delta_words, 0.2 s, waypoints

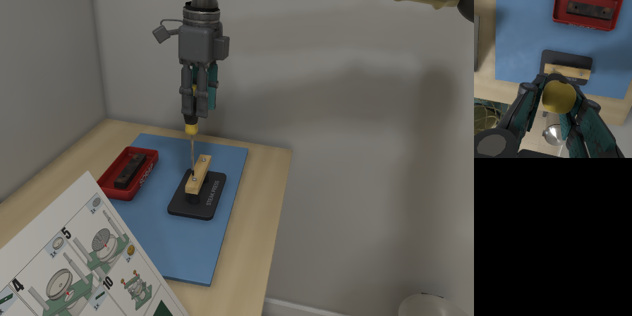R -53 297 675, -1 100 -1, 29 1 96, 31. Base. Camera 1360, 4 53 85, 100 -7 0

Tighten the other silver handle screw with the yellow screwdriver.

R up 1 away 2 tipaway 1 ccw 26 close 9 B500500500
